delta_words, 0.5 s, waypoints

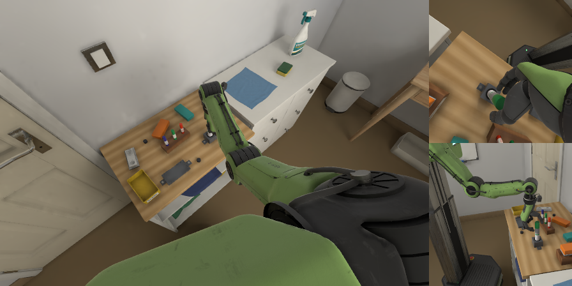R -20 685 497, -38 82 43, 53 57 -63, 47, tips 15 16 124, 23 77 125, 6 78 125, -10 40 66. Camera 814, 0 87 50, 100 0 0

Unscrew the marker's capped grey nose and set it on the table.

R down 5 tipnear 1 cw 7 close 1t500502500i500498500m500498500r500500500
